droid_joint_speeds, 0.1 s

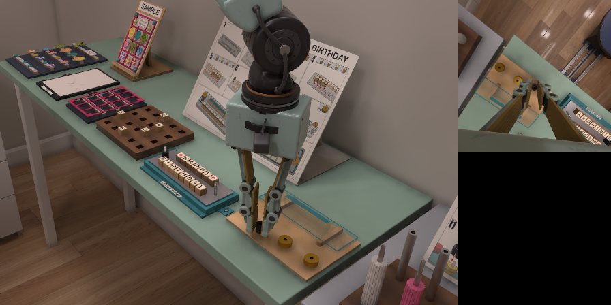R joints 31 55 87 0 38 119, 788 -456 48, 0 0 -100, -50 87 0, 15. Torso joints 146. Camera 269 -940 615, 57 64 -52, 76 -65 4

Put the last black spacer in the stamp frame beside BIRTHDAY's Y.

[-0.05, -0.19, 0.07, 0.00, 0.11, -0.39, 0.94, 0.000]
